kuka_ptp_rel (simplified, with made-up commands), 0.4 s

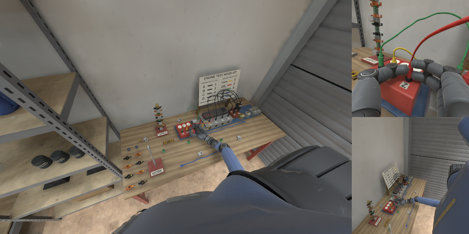R joints -10 19 11 82 -35 22 95, 720 -391 89, 90 43 -4, 43 -90 5, 4, tips 0 -15 158, 15 11 159, -15 13 160. Torso joints 927. Base. Camera 126 -33 1012, 62 -21 -75, -33 -94 0

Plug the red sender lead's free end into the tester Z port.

GRIP(0.0)
